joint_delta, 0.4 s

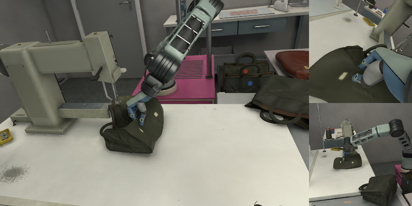R joints 121 -48 110 97 9 52 94, 912 -13 830, 24 -1 -97, -4 -100 0, 0, tips 13 25 104, 17 36 103, 3 37 104, -10 38 102, -23 40 92. Camera 1504 239 1265, -83 -25 -50, -21 97 -13

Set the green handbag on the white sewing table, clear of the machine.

R501495497462501535503500t505538480i497482489m501492495r500500500l501500499
